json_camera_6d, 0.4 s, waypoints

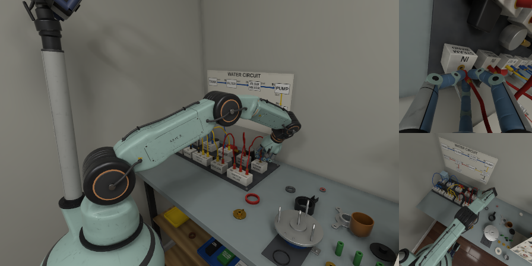R 306 119 1032, -22 63 75, -48 -74 48, 7, tips 0 -9 145, 10 7 146, -11 8 145. Base. Camera 590, -5 -93 -38
{"arm": {"position": [0.306, 0.119, 1.032], "rotation": [-0.852, 0.250, -0.459, -0.476, -0.735, 0.483], "gripper": 0.007, "thumb": [0.000, -0.009, 0.145], "index": [0.010, 0.007, 0.146], "middle": [-0.011, 0.008, 0.145]}, "base": [0.000, 0.000, 0.000]}

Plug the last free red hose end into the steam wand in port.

{"arm": {"position": [0.306, 0.116, 1.030], "rotation": [-0.853, 0.247, -0.460, -0.475, -0.734, 0.486], "gripper": 0.014, "thumb": [0.000, 0.005, 0.137], "index": [-0.020, -0.006, 0.123], "middle": [0.017, -0.005, 0.125]}, "base": [0.000, 0.000, 0.000]}
